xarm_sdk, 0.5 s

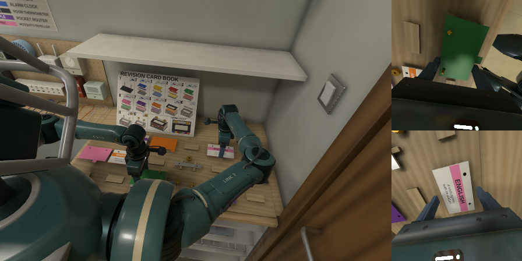R 558 -390 43, 0 0 -100, 100 -3 0, 88. L 342 -77 63, 0 -1 -100, -100 1 0, 75. Base. Camera -96 -286 700, 76 3 -65, 9 -99 6
right.set_servo_cartesian([558.2, -390.5, 43.0, -179.9, -0.2, 88.2])
right.set_gripper_position(682)
left.set_servo_cartesian([342.4, -77.1, 63.1, 179.9, -0.3, -90.7])
left.set_gripper_position(581)
base.move(0.0, 0.0, 0.0)

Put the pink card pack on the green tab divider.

right.set_servo_cartesian([558.7, -390.3, 29.3, -179.9, -0.1, 88.2])
right.set_gripper_position(543)
left.set_servo_cartesian([342.3, -77.2, 48.3, 179.9, -0.3, -90.8])
left.set_gripper_position(697)
base.move(-0.2, -0.2, 0.0)
